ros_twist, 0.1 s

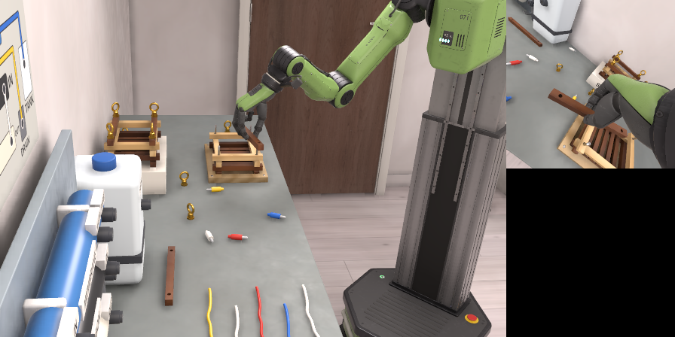R 607 -329 156, 0 2 -100, 83 -56 -2, 12, tips 14 34 125, 21 60 126, 4 62 126, -10 40 66. Base. Camera 1781 642 784, -70 -57 -43, -65 76 5

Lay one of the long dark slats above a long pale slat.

twist: {linear: {x: 0.000, y: 0.000, z: 0.000}, angular: {x: 0.00, y: 0.00, z: 0.00}}
gripper: {position: 0.000}
thumb: {thumb_x: 0.000, thumb_y: 0.000, thumb_z: 0.000}
index: {index_x: 0.000, index_y: 0.000, index_z: 0.000}
middle: {middle_x: 0.000, middle_y: 0.000, middle_z: 0.000}
ring: {ring_x: 0.000, ring_y: 0.000, ring_z: 0.000}
cmd_vel: {linear: {x: -0.145, y: 0.002}, angular: {z: -0.36}}
